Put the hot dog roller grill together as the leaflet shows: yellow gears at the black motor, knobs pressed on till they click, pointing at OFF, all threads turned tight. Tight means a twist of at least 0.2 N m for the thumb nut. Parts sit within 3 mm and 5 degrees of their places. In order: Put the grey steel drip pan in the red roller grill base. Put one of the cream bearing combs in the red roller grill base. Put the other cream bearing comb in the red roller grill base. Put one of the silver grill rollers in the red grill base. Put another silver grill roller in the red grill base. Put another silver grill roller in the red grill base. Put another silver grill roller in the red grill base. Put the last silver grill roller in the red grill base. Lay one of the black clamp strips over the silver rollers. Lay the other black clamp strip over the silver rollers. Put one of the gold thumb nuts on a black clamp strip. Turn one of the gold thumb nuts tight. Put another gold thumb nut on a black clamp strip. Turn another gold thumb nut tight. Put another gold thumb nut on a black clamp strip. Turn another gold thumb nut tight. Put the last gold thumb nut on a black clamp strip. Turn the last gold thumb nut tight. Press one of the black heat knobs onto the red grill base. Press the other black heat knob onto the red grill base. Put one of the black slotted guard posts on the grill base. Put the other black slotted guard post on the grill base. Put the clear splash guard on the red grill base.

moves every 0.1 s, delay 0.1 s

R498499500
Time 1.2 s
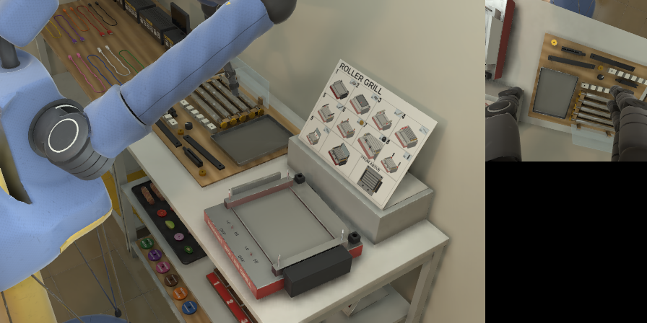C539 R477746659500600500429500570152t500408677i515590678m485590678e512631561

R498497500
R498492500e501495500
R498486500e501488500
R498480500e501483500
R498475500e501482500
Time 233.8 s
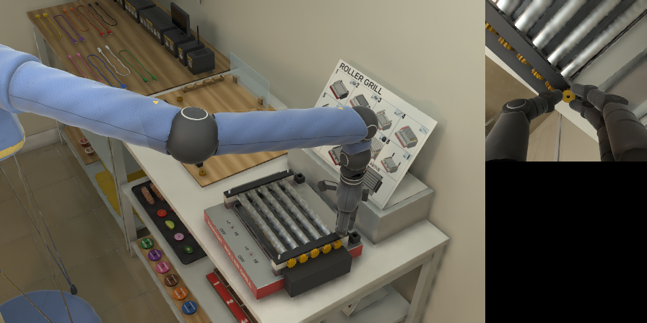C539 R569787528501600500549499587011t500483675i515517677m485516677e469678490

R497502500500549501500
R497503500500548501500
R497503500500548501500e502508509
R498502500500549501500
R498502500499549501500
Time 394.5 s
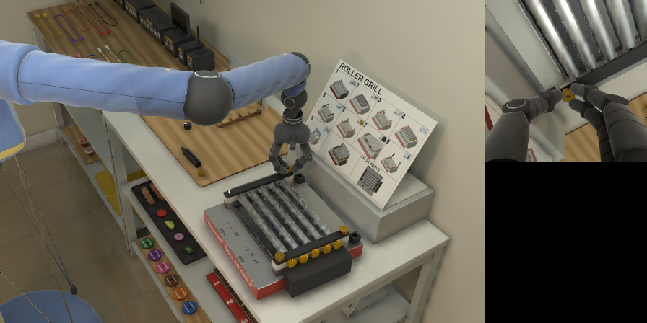C539 R536787595500600500404500528011t500482675i515517676m485516676e476667511

R498500498500548500500
R497500497500548500500e500510499
R497500498499548500500
R497500498499548500500
R497500498500548500500
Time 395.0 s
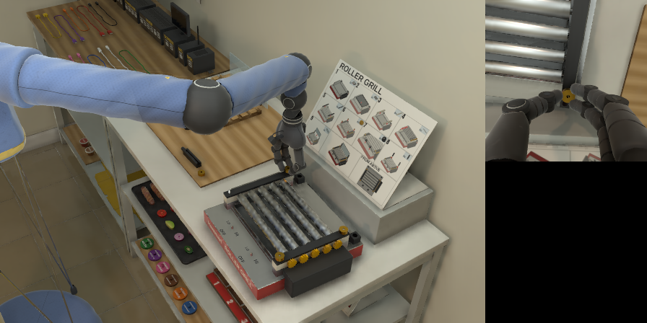C539 R535787594500600500463500593011t500483675i515517676m485516676e475672509

R497500498500548501500e500509502
R497500499500548501500t500516493m500490497
R497500499500548500500
R497500499500548500500
R497500499499548501500e500508504
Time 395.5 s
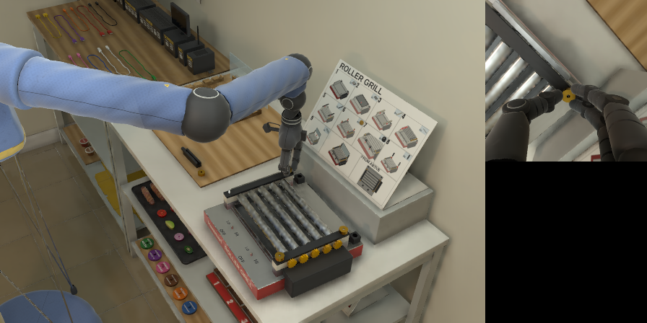C539 R534787594501600501550499587011t500483675i515517676m485516677e474676507

R497500500499548501500
R498500500500548500500
R498500500500548500500
R498500500500548501500e500509504
R498500500500548501500
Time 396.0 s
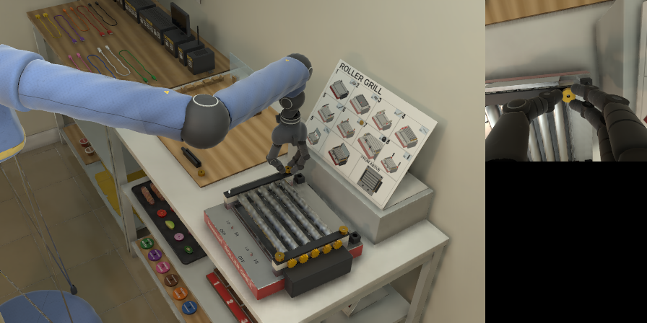C539 R534787595500600500599500515011t500483675i515517676m485516677e474680507

R498500500500539500500
R499500499499521500500
hold
hold
R499499500t500513494i500489496m500493497e500496502
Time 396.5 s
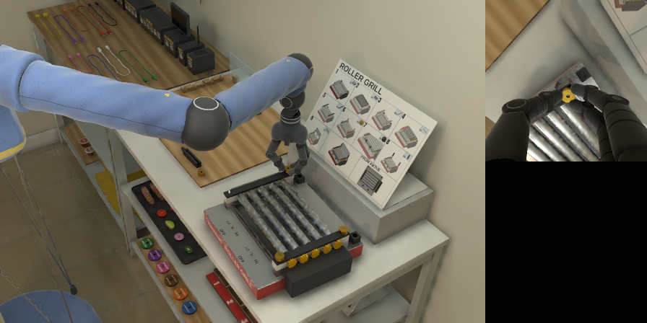C539 R534787595500600500598500478011t500483675i515517676m485516676e474682508

R499497501500498500500t500505498i500496499m500497499e502493505
R499497501500494500500t500499500i500501500m500501500e502495505
R498498500500487500500t500498500i500502500m500502500
R498498500500472500500t500498500i500503500m500504500
R499498500500459500500t500497500i500503500m500504500
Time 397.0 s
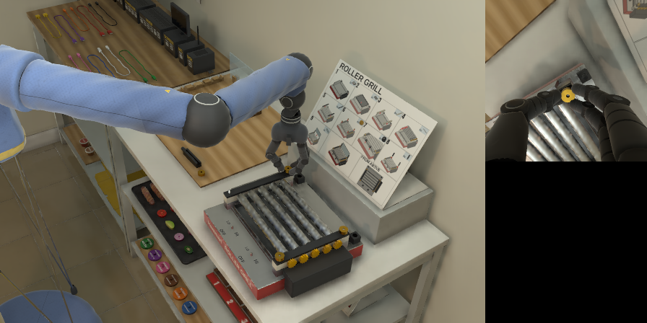C539 R534787595500600500600500501017t500479676i515520677m485518676e475679508

R499498500500453499500e501494503
R498498499500452499500m500502500
R498497498500453500500i500500499
R499497499500453500500t500498501i500501501m500503501e501494503
R500498500500452500500i500502501
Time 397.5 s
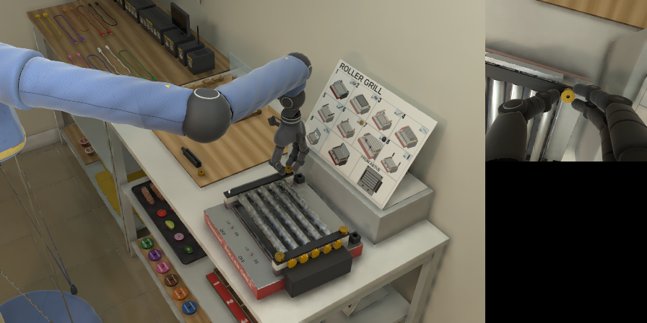C539 R534787595500600500562500578022t500477676i515521676m485521677e475675508

R500498500500452500500
R500498500500453500500t500498500i500502501m500502501e501494505
R499499500500453499500
R500497501500453499500
R500498500500453500500t500499500i500501500m500501500e502492508
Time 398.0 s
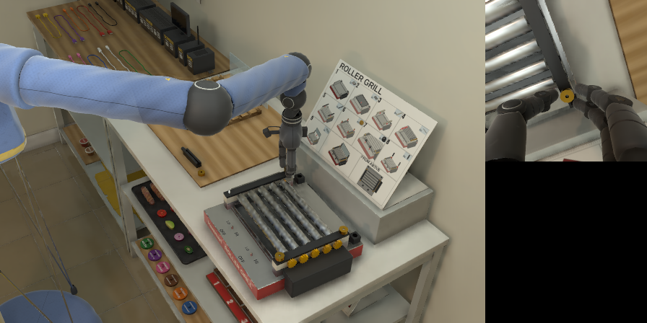C539 R535787595500600500478500597027t500474676i515524678m485524678e475671509

R500498500500452500500
R499497501500452499500
R498499501500452499500
R499498501500451500500e502493508
R500498502500450500500
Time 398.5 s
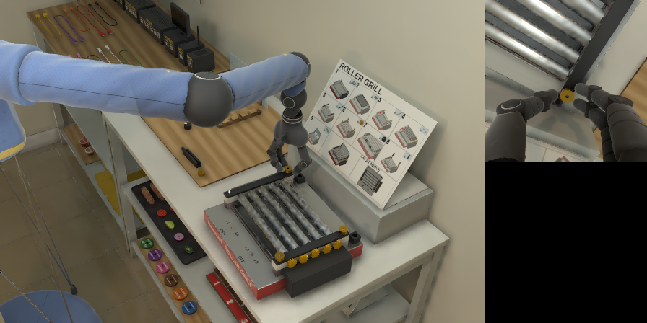C539 R535787595500600500409500542028t500474676i515525678m485525678e476666511

R499498502500450499500
R498497502500450499500e502492506
R497498501500451500500
R498497502500451500500
R498499501500450500500e502491507
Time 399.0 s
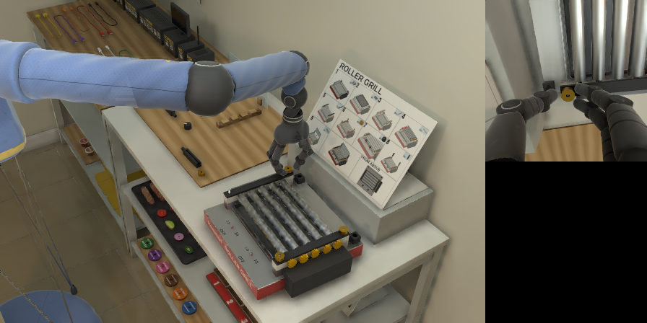C539 R535787596500600500413500451028t500474676i515525678m485525678e476661514

R498498501500450499500
R497498501500451499500
R496498501500451500500e501491508
R497497501500450500500e501489510
R497497501500450500500
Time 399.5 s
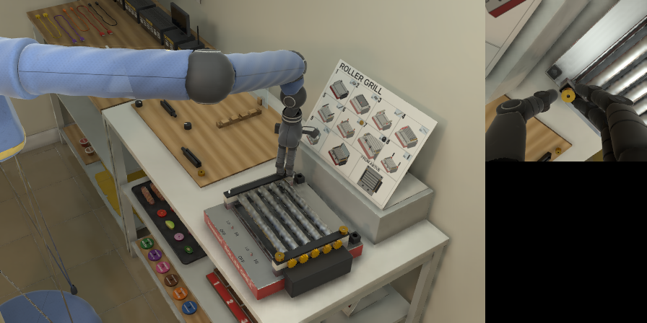C539 R535787596500600500488500401028t500474676i515525678m485525678e477654516

R497498500500450500500
R497498499500451500500
R497498499500451500500e500488508
R498498500501451499500
R497498500500463500500
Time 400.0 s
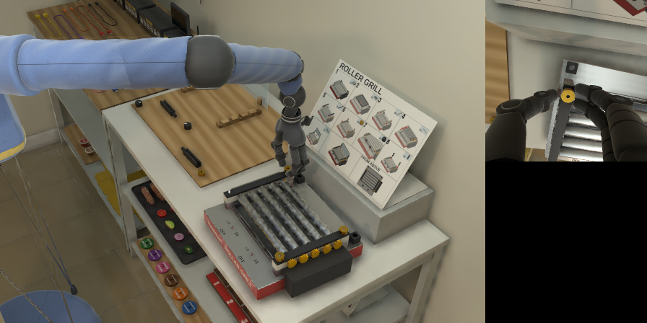C539 R534787596500600500573500431028t500474676i515525678m485525678e476647519

R498498499500483500500
hold
hold
hold
R498498500499501498500t500504500i500496500m500495500
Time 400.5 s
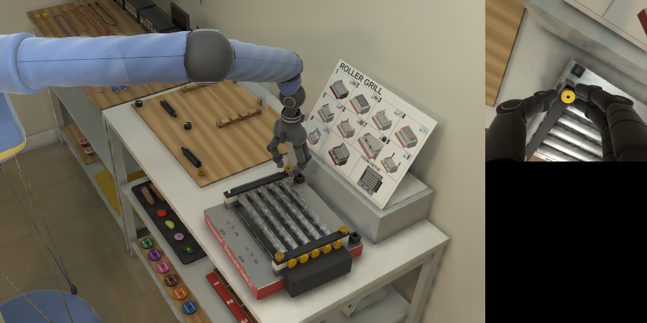C539 R534787596500600500582500443028t500474676i515525678m485525678e476646519

R497498501498501497500e501506502
Rt500504500i500496500e502511502
R498499500t500504500i500495500m500499500
R499499500500504500500t500504500m500500499
R499498501500511500500t500499500i500501500m500499500
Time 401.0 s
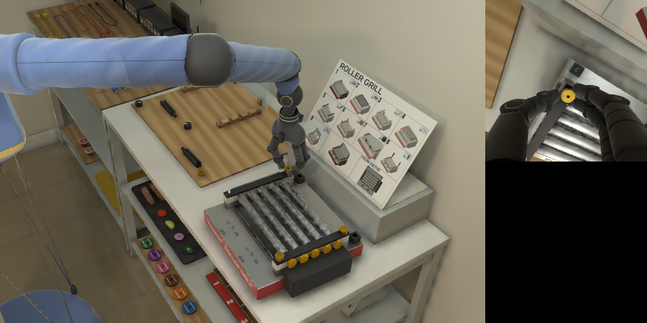C539 R534787596502600498580497441018t500479676i515519678m485521678e476648519

R499498501500526500500t500504498i500497498m500495498
R499499501500541500500t500510496i500492497m500490497
R499499501500549500500t500517493i500487495m500485495
R500498501500550500500t500520491i500484494m500483494
R500498501500548500500i500485494
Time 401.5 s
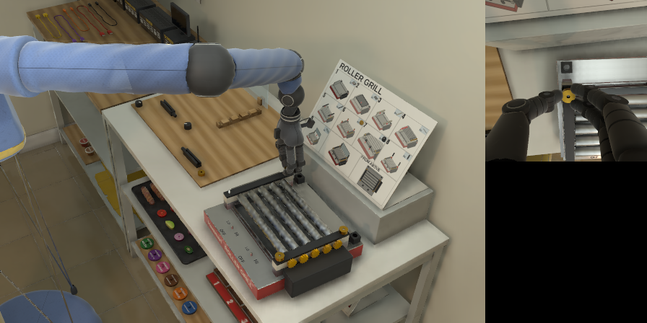C539 R535787596501600497520497402012t500483675i515517677m485518677e477654518

R499498500500546500500
R499498500500545500500t500517493i500486495e501507505
R499498500500547501500m500486495
R499498500500549500500t500516493i500487495
R499498499500550500500t500515493i500487495m500487495
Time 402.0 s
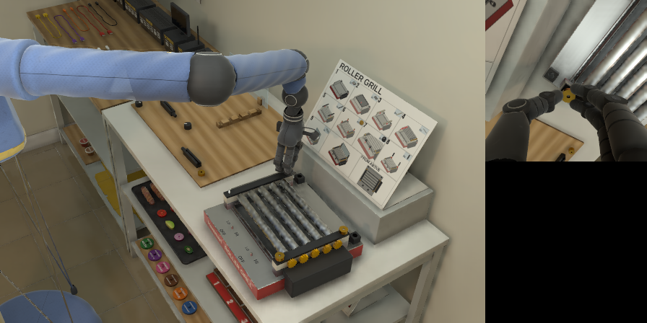C539 R536787596498600498437497423011t500483675i515516677m485517677e477659516

R499498499500550500500t500514494i500489496m500488496e500512499
R498498499500549501500
R498498499500549501500
R498498500500550500500t500514494
R498498500500549500500i500490496m500489496e500512497
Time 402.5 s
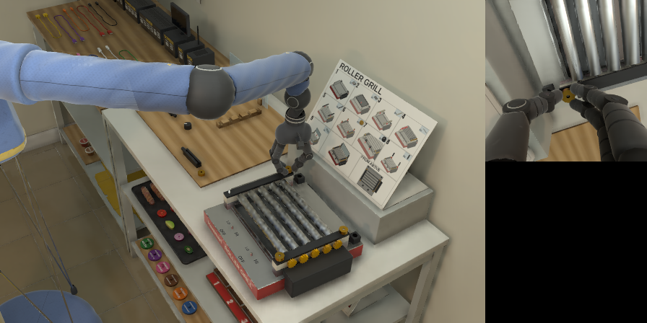C539 R536787595497600500400497506012t500483675i515516677m485517677e476665513

R498498500500548500500
R497498500500548500500t500513495i500490497
R497498500500548500500e499511496
R497498500500547500500i500491497m500490496
R497498500500547501500t500512495
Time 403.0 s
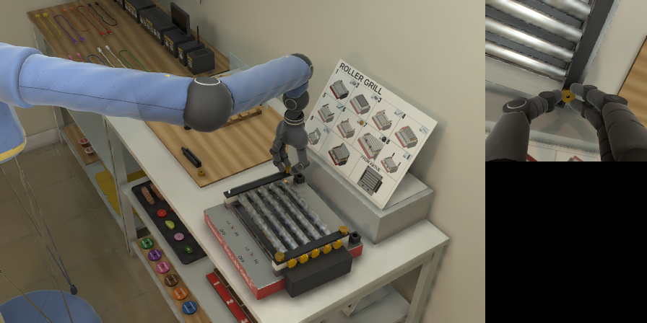C539 R535787594499600502442498582012t500482676i515516677m485517677e475670508

R497499501500548501500e498510498
R497498501500548500500
R497498501500548500500t500512495i500492497m500491497
R497498501500548500500e498509498
R497498501500548500500
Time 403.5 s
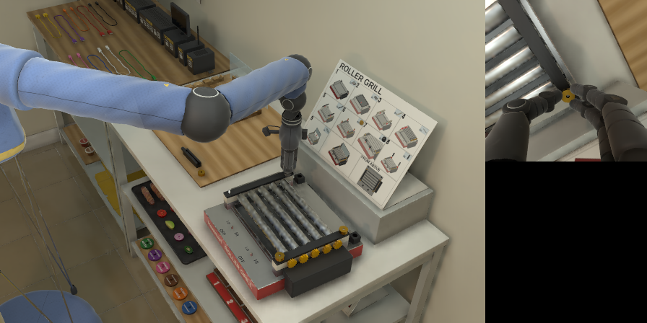C539 R534787594501600503529497596012t500482676i515516677m485517677e474675506

R498499501500548500500
R498499502500547500500e500507503
R498498502500547500500
R498498502500548500500
R498499502500548500500
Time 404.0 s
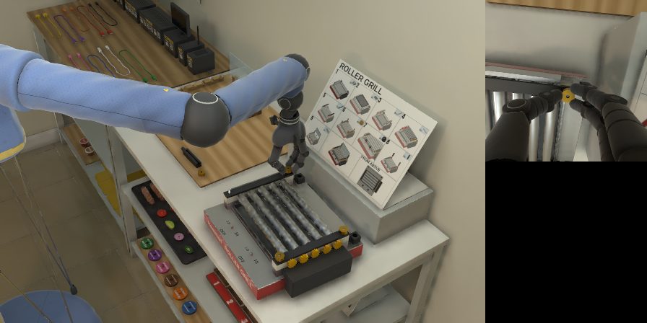C539 R534787595503600501593497537012t500482676i515516677m485517677e474678506

R498499502500548500500e500507505
R498498501500543500500
R498499501500526500500
hold
hold
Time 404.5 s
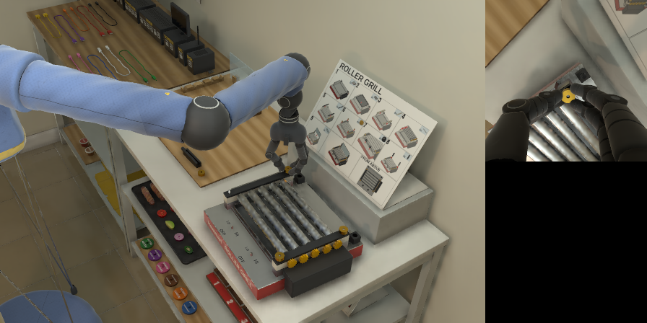C539 R534787596503600499598497478012t500482675i515516677m485517677e474680507

Rt500511496m500491497
R499498500500500501500t500505498i500496499m500496499e502497506
R499497500501499503500t500499500i500500501m500501500e502495506
R499498500501494502500t500499500i500502500m500502500
R499498500500487501500t500497500i500503500m500503500
